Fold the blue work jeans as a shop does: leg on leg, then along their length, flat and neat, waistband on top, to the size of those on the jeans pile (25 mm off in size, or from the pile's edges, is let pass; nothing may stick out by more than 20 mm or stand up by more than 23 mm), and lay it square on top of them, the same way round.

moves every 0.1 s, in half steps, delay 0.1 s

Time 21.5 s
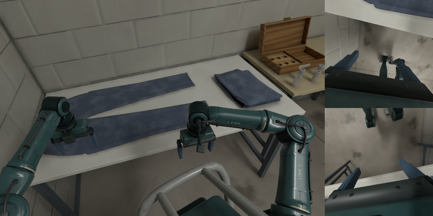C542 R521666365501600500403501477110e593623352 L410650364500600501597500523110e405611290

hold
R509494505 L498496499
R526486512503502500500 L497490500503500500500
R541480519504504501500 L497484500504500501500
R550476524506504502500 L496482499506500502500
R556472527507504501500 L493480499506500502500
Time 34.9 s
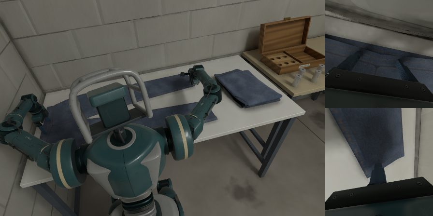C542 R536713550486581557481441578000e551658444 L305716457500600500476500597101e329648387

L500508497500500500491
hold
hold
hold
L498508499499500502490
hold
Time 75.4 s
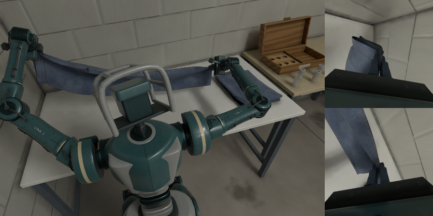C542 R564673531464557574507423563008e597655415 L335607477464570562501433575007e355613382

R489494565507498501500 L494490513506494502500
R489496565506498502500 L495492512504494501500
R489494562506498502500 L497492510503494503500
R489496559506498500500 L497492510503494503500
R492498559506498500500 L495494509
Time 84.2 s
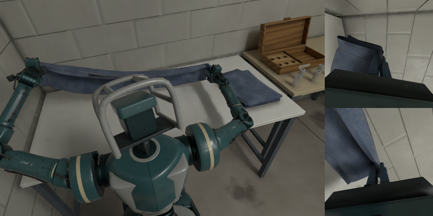C542 R561676543469496595525403505008e584682416 L336613468465516592518405524007e345634350

R501498498500500500500 L501498498500500500500
hold
R504494493498502499500 L498500493500500500500
R510486482497502497500 L495500485498498499500
R512478471495502496500 L494502479497498497500
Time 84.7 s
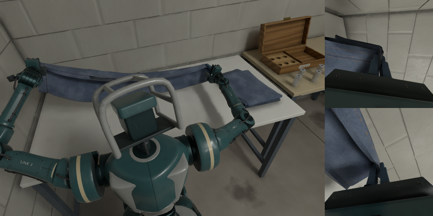C542 R560676542468498595524403506008e585681415 L337614467465518592518405525007e345634349

R516478466494502498500 L494502476498500496500
R514478465493502496500 L494504474498500496500
R514476462492502493500 L493504471497498497500
R514476462494502495500 L497504473495498496500
R516480466493502496500 L495504475495498496500
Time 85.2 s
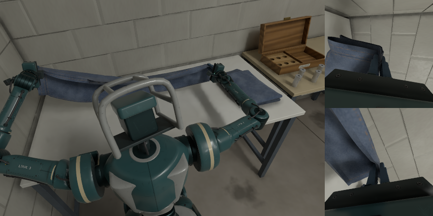C542 R562670533468506594519403513008e595667408 L336617461466524591514406530007e344636345

R515482468493500496500 L495504478497500497500
R515482470495500496500 L495504478497500497500
R513486472495502496500 L495502478497498497500
R512486474494502498500 L497500479497498497500
R512486474494502498500 L497502479498500496500
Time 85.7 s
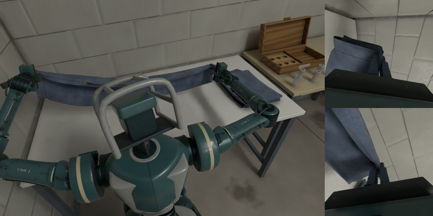C542 R564666525468513594516403518008e600655401 L336619456467529590511407534007e343638342

R513484466493502496500 L497504473498500496500
R515478455491502495500 L497506466495498496500
R519474447490502494500 L498508459494498495500
R518474445488502492500 L498510456492498493500
R517474443488502492500 L498512456492500493500
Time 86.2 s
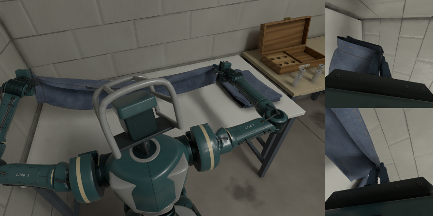C542 R567661514469522592511404527008e603654391 L336622448468535588507408539007e343641337

R517476441488500492500 L499512455492500493500
R518478439488500492500 L500512450491498492500
R516478438487500491500 L502512449490498494500
R516478438487500491500 L502514449490500494500
R518482436487500491500 L503516447491500492500
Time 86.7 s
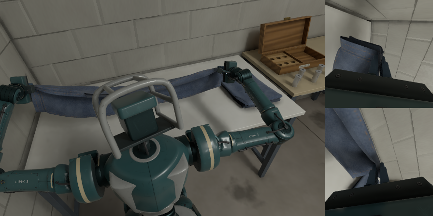C542 R571656498471535589504408538008e606660381 L336626436471545585501412547007e342646331

R519484435487500491500 L506514444491498492500
R519486435487500491500e501524477 L506512444491498492500
R519490435487500491500e499526483 L507514443491498492500
R520492433485502490500e500518482 L508516441490500494500
R520494430487502491500e500520476 L509514440490500494500
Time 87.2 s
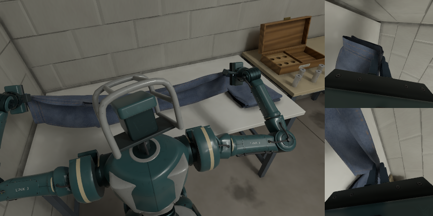C542 R575652480474549583497413550008e607666375 L339631422475554580494417555007e343651325

R520498428488500492500 L509514437491498495500
R522498424490500494500 L514514431493498496500
R524500420490500494500 L514514425493498496500e507536480
R523500417491500495500 L515512421493498496500e507538482
R523498417491500495500 L516510416491498495500e508534478
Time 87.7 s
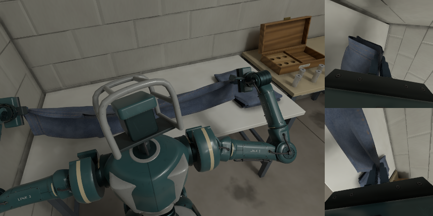C542 R579652460477559578491419558008e606673367 L342635404477561576491421561007e344659318

R525498416491500495500 L517510415491498495500e511526475
R523500417488500495500 L517514415491498495500e512528474
R522500422488500495500 L518514418493500496500e516526466
R522498424491500495500 L515516421491500498500e518518463
R520500430491500495500e496502468 L516516426490498497500e518514463
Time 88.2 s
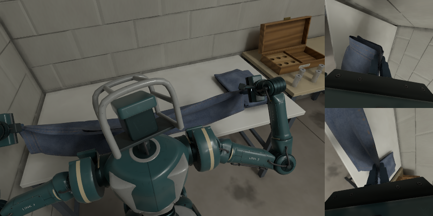C542 R585652439479566572488425565008e604679360 L347639382480567571488426566007e347668311

R516500438490500494500e498490459 L513516432491498495500e521512460
R516498448488500495500e500484463 L511520441493498496500e524512460
R514498456490500497500e500482466 L509522450493500496500e525512461
R512504468488500495500e501480472 L507526461490500497500e524506465
R508508475487500494500e501478480 L505530470485498495500e523500464
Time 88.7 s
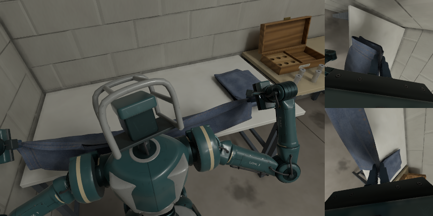C542 R588652424481573566485432572008e603677351 L351645367482573566485432572007e353672300

R507522480484500494500e499480473 L505540475483498496500e528500461
R507540482481500494500e494482461 L505550478481498494500e533500455
R506554487481500494500e489480448 L504558480481500494500e541498449
R505564488481500494500e484476439 L502564483481500494500e548492444
R505568491481500494500e483470440 L502566486481498494500e550482445
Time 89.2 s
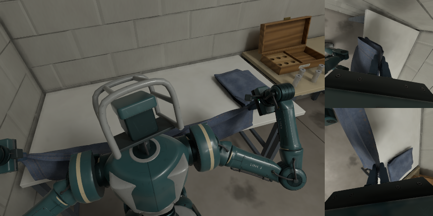C542 R589662419485584553481445581008e602673342 L352658361486584553481445581007e361672289

R504568493483500496500e487478460 L501564490483498496500e549472449
R504562495483500496500 L501560493483498496500e534472466
R504556498484500494500 L500554494483500496500
R503550500484500494500 L497550497481500497500
R502546501482500493500 L497548500481500497500
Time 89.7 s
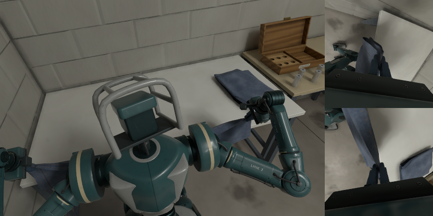C542 R590679418488592538478460589008e599668332 L353674359489592538479460589007e371667278

R503542503481500494500 L499544502484498497500
R502540504483500496500 L499542502484498497500e492490503
R502538504485502495500 L497540500484500497500e488492508
R502536504487502494500 L496538502485500495500
R502532504488500495500 L497534503487500497500
